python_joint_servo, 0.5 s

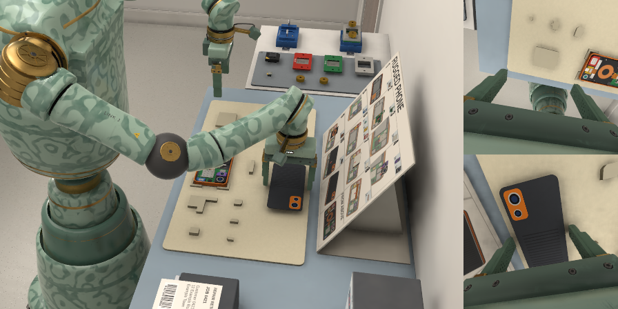R joints 67 10 -54 63 92 -123 -7, 577 -102 26, 0 0 -100, -100 0 0, 92. L joints 76 42 -69 127 129 -131 -51, 376 158 127, 0 0 -100, 1 -100 0, 110. Torso joints 330. Base. Camera 612 -1141 924, -12 77 -62, 99 16 0
right.servo_j([1.168, 0.167, -0.943, 1.098, 1.613, -2.155, -0.123])
right.gripper.move(0.092)
left.servo_j([1.330, 0.735, -1.206, 2.214, 2.252, -2.290, -0.886])
left.gripper.move(0.110)
torso.move(0.330)
base.move(0.000, 0.000, 0.000)

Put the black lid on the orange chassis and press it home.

right.servo_j([1.165, 0.169, -0.947, 1.106, 1.607, -2.157, -0.118])
right.gripper.move(0.076)
